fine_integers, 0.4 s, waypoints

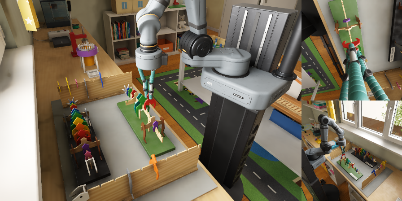R 363 -174 244, -1 0 -100, 96 27 -1, 8. Base. Camera 832 391 710, -53 -63 -56, -76 65 0
36322,-17387,24405,-18887,-25003,112,792,0,0,0

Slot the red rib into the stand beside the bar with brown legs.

36377,-17188,23129,-18870,-25027,-5,12,1,-3,-3
